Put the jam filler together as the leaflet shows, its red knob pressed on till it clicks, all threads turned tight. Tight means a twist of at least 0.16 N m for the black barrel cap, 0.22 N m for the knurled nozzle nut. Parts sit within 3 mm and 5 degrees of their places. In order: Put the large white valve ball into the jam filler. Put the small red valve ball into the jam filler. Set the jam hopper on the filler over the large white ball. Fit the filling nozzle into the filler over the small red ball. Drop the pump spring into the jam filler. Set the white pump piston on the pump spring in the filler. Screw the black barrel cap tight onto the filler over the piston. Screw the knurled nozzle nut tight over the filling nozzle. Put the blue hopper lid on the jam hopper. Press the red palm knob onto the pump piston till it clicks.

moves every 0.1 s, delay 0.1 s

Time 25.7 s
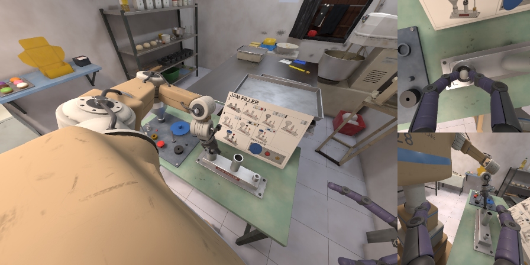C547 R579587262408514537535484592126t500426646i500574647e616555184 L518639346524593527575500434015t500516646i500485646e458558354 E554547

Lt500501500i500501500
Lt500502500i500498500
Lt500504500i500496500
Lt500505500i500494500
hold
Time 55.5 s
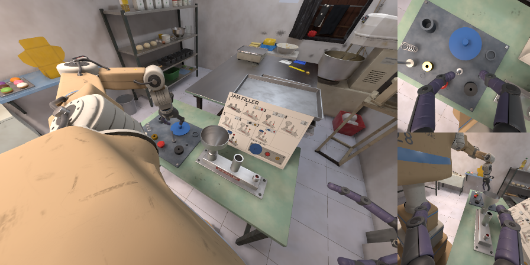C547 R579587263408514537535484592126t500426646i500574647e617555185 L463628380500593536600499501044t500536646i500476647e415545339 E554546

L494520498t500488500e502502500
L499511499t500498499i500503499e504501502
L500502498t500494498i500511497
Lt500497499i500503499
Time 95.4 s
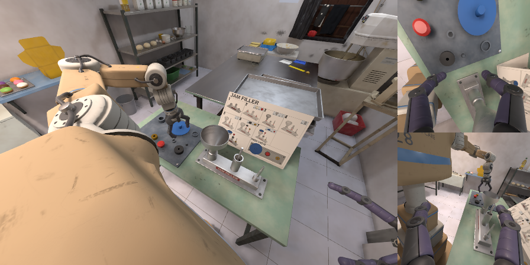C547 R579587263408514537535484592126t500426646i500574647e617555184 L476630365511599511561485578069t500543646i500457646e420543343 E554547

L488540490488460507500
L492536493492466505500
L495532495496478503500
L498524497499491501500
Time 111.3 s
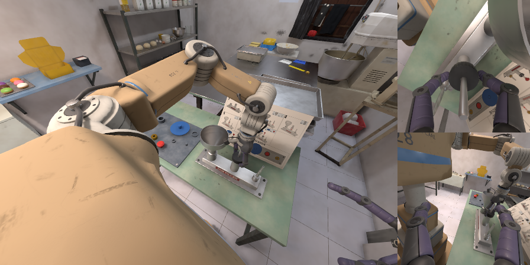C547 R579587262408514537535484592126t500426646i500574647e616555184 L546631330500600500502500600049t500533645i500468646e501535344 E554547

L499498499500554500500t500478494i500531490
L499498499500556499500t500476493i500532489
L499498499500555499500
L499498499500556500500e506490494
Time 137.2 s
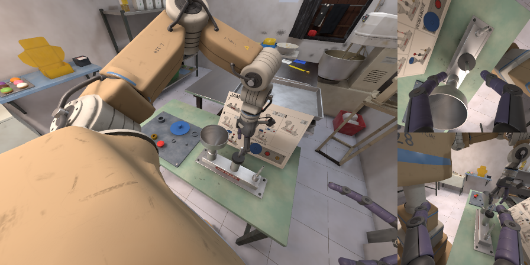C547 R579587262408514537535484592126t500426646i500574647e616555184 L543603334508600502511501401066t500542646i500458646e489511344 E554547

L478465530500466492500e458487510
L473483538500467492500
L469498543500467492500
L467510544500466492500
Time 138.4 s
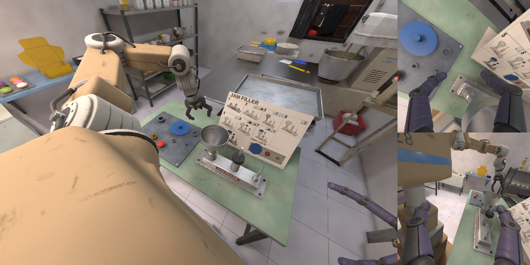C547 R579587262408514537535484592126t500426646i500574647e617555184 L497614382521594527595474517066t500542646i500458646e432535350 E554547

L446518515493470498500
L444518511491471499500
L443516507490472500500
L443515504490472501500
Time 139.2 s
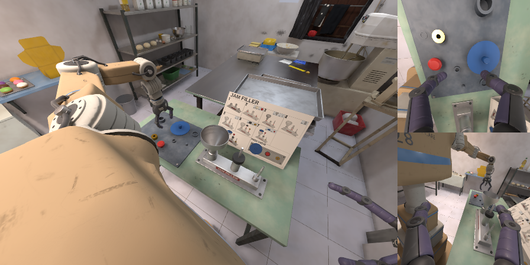C547 R579587262408514537535484592126t500426646i500574647e617555184 L447631388505600509545490589066t500542646i500458646e416545340 E554547

L451520498493472502500
L462528498495473502500
L475533498497478502500
L487531498498487501500
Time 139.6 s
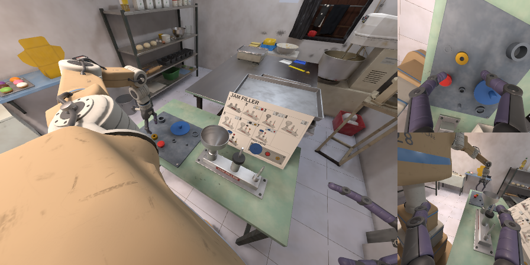C547 R580587262408514537535484592126t500426646i500574647e617555184 L431643387500600500507500600066t500542646i500458646e418545341 E554547

L495525498500494500500
L499514498
hold
hold
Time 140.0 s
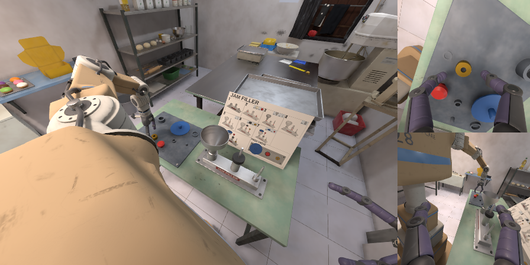C547 R579587262408514537535484592126t500426646i500574647e617555184 L429651387500600500502500600066t500542646i500458646e421545344 E554547

hold
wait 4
L501498498
hold
hold
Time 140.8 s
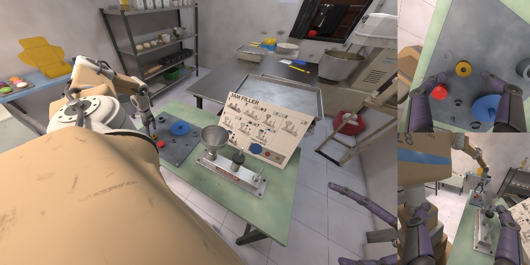C547 R579587262408514537535484592126t500426646i500574647e617555184 L430651387500600500502500600066t500542646i500458646e421545344 E554547

hold
L500507499t500495500i500505500
L500517499500501501500
L500519498t500495500i500505500
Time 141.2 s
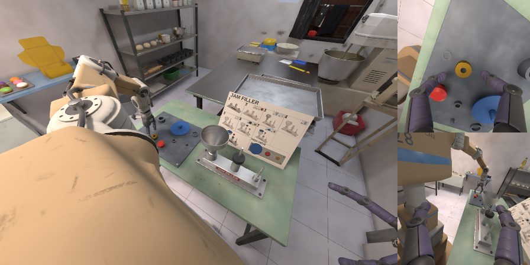C547 R580587262408514537535484592126t500426646i500574647e617555184 L430654387500600500503500600060t500538646i500461646e424546346 E554547

L500515498t500497500i500505500
L499507498t500487498i500519496
Lt500493499i500510498
L500498498t500502501i500498501
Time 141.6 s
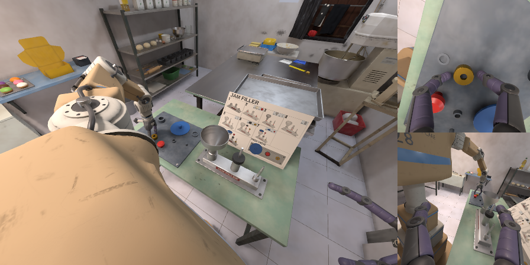C547 R579587262408514537535484592126t500426646i500574647e617555184 L429659386499600500503500600038t500528645i500474645e427547347 E554547

Li500490502
Lt500506501
Lt500495500i500504500
Lt500495500i500505500
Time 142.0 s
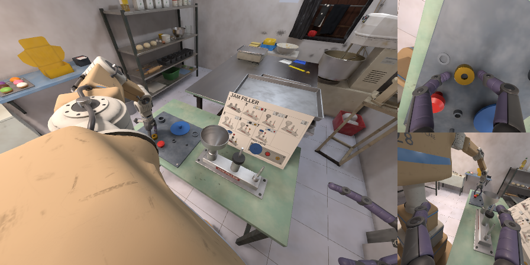C547 R579587262408514537535484592126t500426646i500574647e617555184 L430659386500600500503500600052t500534646i500466647e427547347 E554547

Lt500495500
Lt500495500i500505500
Lt500495500i500505500
Lt500495500i500505500
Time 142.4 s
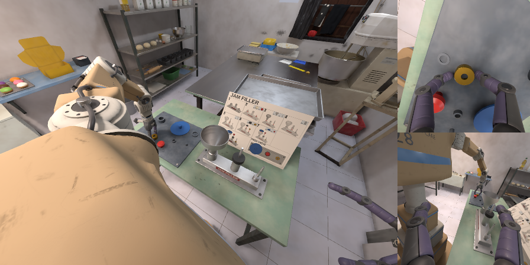C547 R579587262408514537535484592126t500426646i500574647e617555184 L430659386500600500503500600038t500528646i500473646e427547347 E554547

Lt500501500i500505500
Lt500493498i500510498
Lt500482494i500524491
Lt500472489i500535483
Lt500472488i500537481
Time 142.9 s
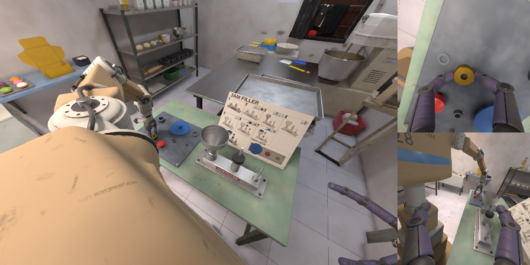C547 R579587262408514537535484592126t500426646i500574647e617555184 L430659386500600500503500600033t500525646i500476646e427547347 E554547

Lt500472488i500538481
hold
hold
L500484499
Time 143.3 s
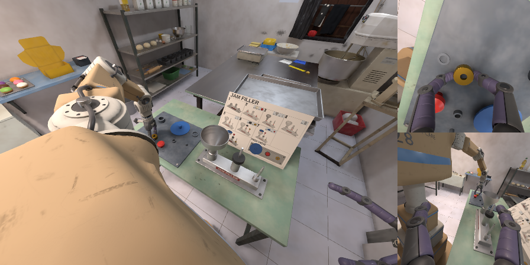C547 R579587262408514537535484592126t500426646i500574647e617555184 L430659386500600500503500600032t500524645i500476646e427547347 E554547

L501470498501500499500
L504456496503500498500
Re500499502 L507446495505499498500e466494476
L514443493507499498500e471496477
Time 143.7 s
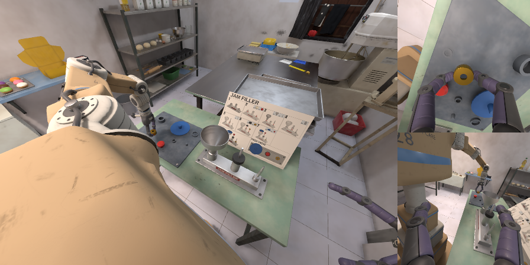C547 R579587262408514537535484592126t500426646i500574647e617555184 L432643386502600505502495600032t500524645i500476646e414545338 E554547

L523442493509498497500e476496478
Re499500502 L535449493510498494500e485491485
Re499500502 L544458493510498492500e493486493
L554468493509497490500
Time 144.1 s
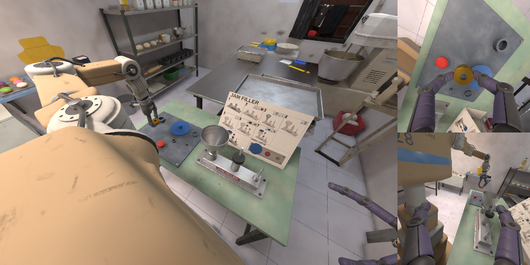C547 R580587262408514537535484592126t500426646i500574647e617555184 L446621384509598520499480598032t500524645i500476646e406541331 E554547

L559477492508497488500
L562481492506496486500
L559483491503495484500
L559483489499494483500
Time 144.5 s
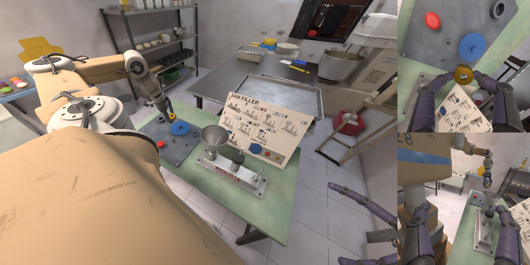C547 R579587263408514537535484592126t500426646i500574647e617555184 L472613382526592530487472595032t500524645i500476646e409541333 E554547

L558482487495493483500
L559481484491490484500
L558481480488486486500
L556482476484482489500
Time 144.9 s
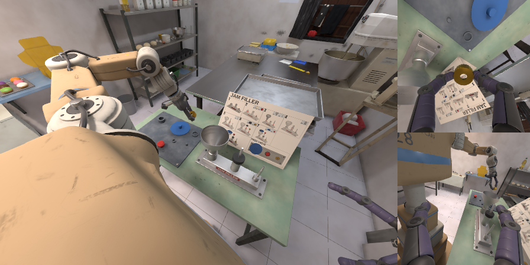C547 R579587262408514537535484592126t500426646i500574647e617555184 L498605376542587525467488594032t500524645i500476646e418540342 E554547

L554482472482479491500
Re501499502 L552482469480476494500e551490525
L551483465479473498500e560485523
L550483462479470501500e568480518
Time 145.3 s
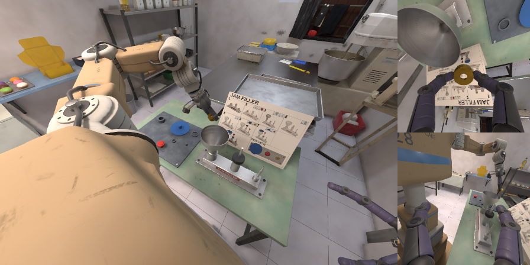C547 R579587262408514537535484592126t500426646i500574647e617555184 L522598363542589515437517576032t500524645i500476646e439536353 E554547

L548485458480469503500e571472509
L546486457481468506500e572463499
L544486456482466507500e573458487
L543486454485465509500e572457476
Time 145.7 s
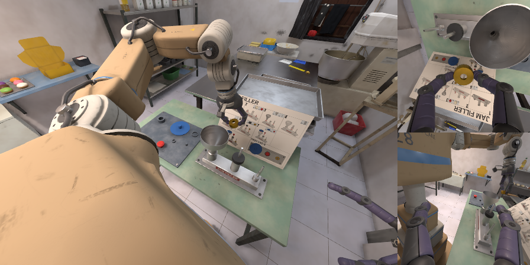C547 R579587262408514537535484592126t500426646i500574647e616555184 L542593345530595506409527530032t500524645i500476646e469521353 E554547

L543487452487465510500e572461466
L542495452489465510500e569475460
L539505454491466510500e565492458
L532522461494466509500e558511463
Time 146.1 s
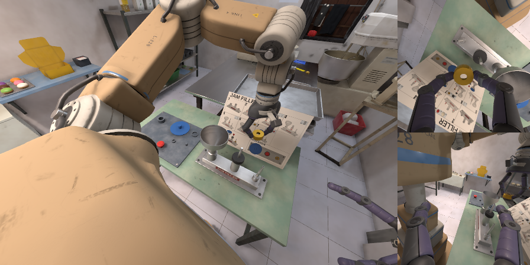C547 R579587262408514537535484592126t500426646i500574647e616555184 L560592326512599501404512476032t500524645i500476646e499510337 E554547

L525537470496466508500
L516546480498469506500
L508548489499473504500
L502541495500482502500
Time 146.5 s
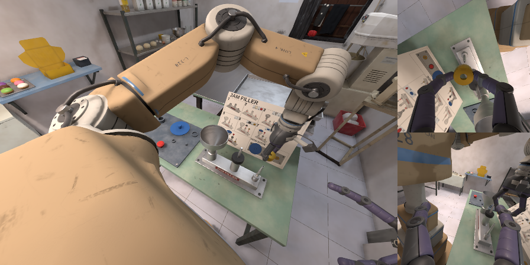C547 R579587262408514537535484592126t500426646i500574647e616555184 L568611316501600500425500434032t500524645i500476646e516523327 E554547

L499529499500492501500
L498516499
hold
hold
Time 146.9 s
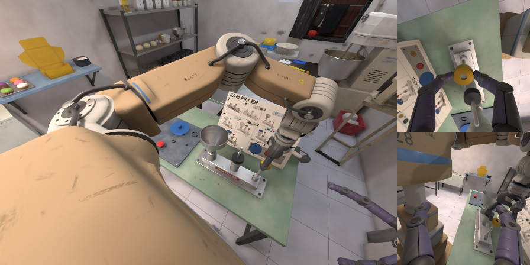C547 R579587262408514537535484592126t500426646i500574647e616555184 L568619315500600500429499429032t500524645i500476646e519529326 E554547

hold
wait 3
L497499501
L496499502
hold
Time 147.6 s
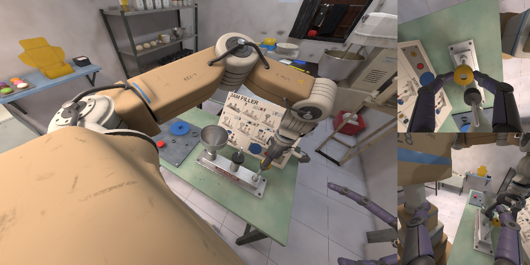C547 R579587262408514537535484592126t500426646i500574647e616555184 L568619316500600500429500429032t500524645i500476646e518529327 E554547

hold
hold
L498501499
L498503499501499500500
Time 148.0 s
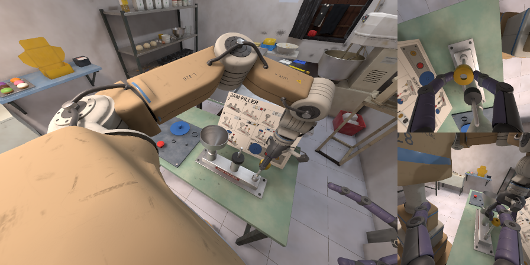C547 R579587262408514537535484592126t500426646i500574647e616555184 L568620316500600500429500429032t500524645i500476646e518530327 E554547

L498505499
L498507499
L498510500
L498511500
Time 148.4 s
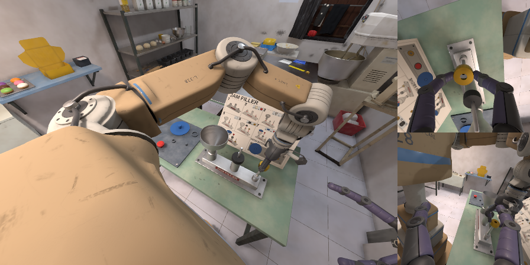C547 R579587262408514537535484592126t500426646i500574647e616555184 L568624316500600501430500429032t500524645i500476646e519532327 E554547

L498511500
L499511500
L499511500500500499500
L498511499
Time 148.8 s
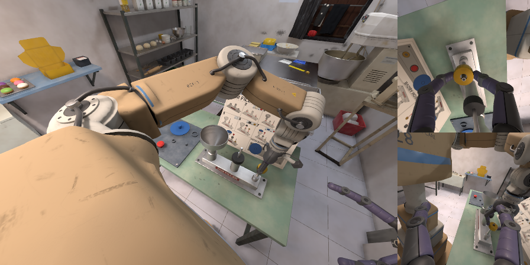C547 R579587262408514537535484592126t500426646i500574647e616555184 L568629316500600500430500429032t500524645i500476646e520536326 E554547

L498511500
L498511500
L499511500
L499511499e502515497
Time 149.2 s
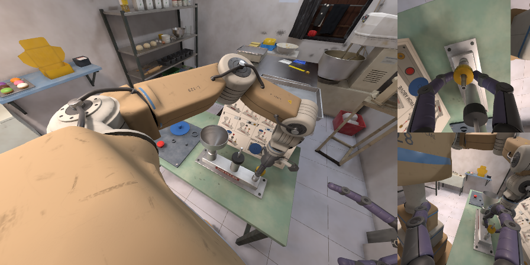C547 R579587262408514537535484592126t500426646i500574647e616555184 L568635316500600500430501429032t500524645i500476646e520540326 E554547

L498511499
L498511500
L499510500
L498511500
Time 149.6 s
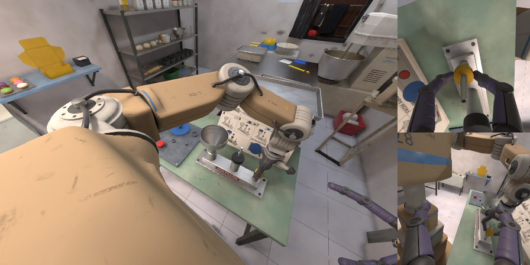C547 R579587262408514537535484592126t500426646i500574647e616555184 L568640316500600500430500429032t500524645i500476646e520545325 E554547

L498510500
L498510500
L498505500
hold
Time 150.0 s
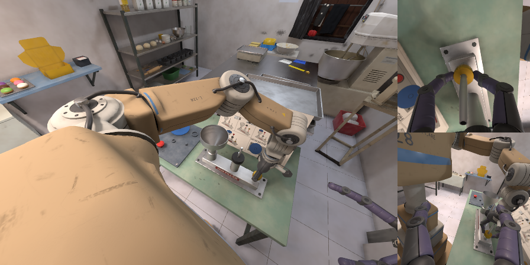C547 R579587262408514537535484592126t500426646i500574647e616555184 L568644316500600500430501429032t500524645i500476646e521548324 E554547

hold
L499500500500515500500
L499500500500531500500
L499499500500543500500
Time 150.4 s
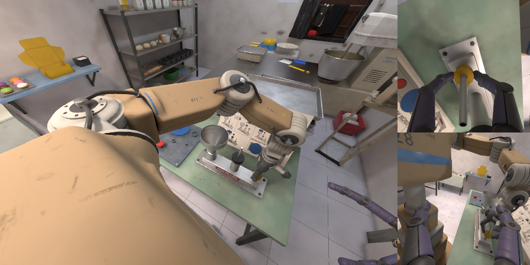C547 R579587262408514537535484592126t500426646i500574647e616555184 L568644316500600500416500446032t500524645i500476646e521547324 E554547

L499499500500553500500e505490494
L499500500500558500500
L499500500500558500500e502499496
L499499500500559500500
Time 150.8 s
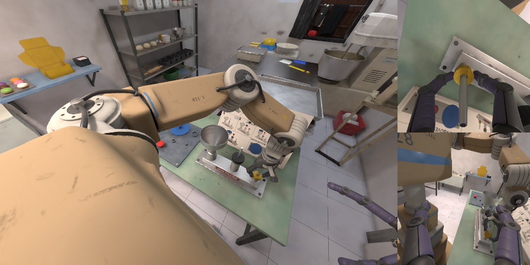C547 R579587263408514537535484592126t500426646i500574647e616555184 L568645316500600500403500523032t500525646i500476646e522544323 E554547

L499499500500559500500e501503498
L500500499500559500500
L499499499500557500500e503503497
L499499499500557500500
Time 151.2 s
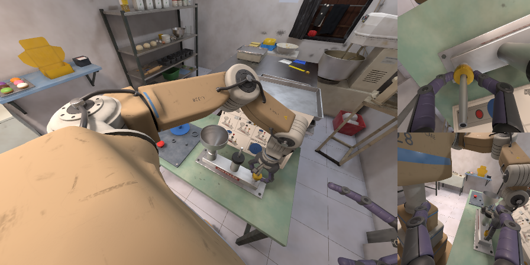C547 R579587262408514537535484592126t500426646i500574647e616555184 L568645316500600500456500590032t500525646i500476646e523543323 E554547

L499500499499557500500e501502497
L499499499500557500500e501505498
L499499499500557499500e501503499
L499500499500558500500e503503496
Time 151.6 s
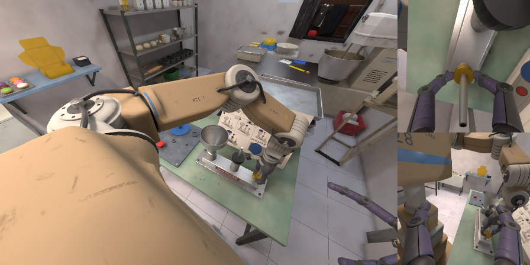C547 R579587262408514537535484592126t500426646i500574647e616555184 L568645316500600500540500592032t500524645i500476646e523543322 E554547

L499500499500558500500e501505497
L499499499500557500500e501505498
L499499499500558500500
L498499499500557500500e501502498
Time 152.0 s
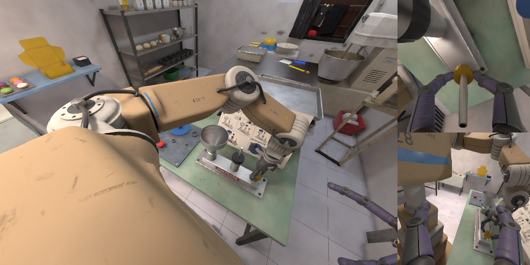C547 R579587262408514537535484592126t500426646i500574647e616555184 L568645316499600500596501529032t500524645i500476646e523543322 E554547

L498499499500558499500t500474490i500539481
L498499499499558500500e501501498
L498499499500558500500e501502498
L498500499500557500500e501503498
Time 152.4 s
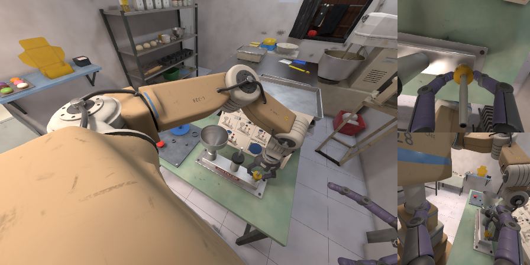C547 R579587262408514537535484592126t500426646i500574647e616555184 L568645316500600500584501446032t500524645i500476646e523544322 E554547

L498499500500557500500e501503499
L498499500500558500500e501502499
L498500500500557500500
L499500500500550500500
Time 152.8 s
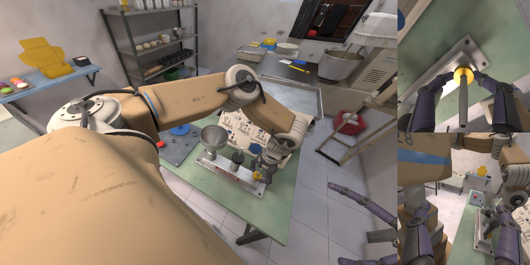C547 R579587262408514537535484592126t500426646i500574647e616555184 L568645316500600501515501401032t500524646i500476646e523542322 E554547

L499499500500542500500
L499499500500524500500
hold
hold
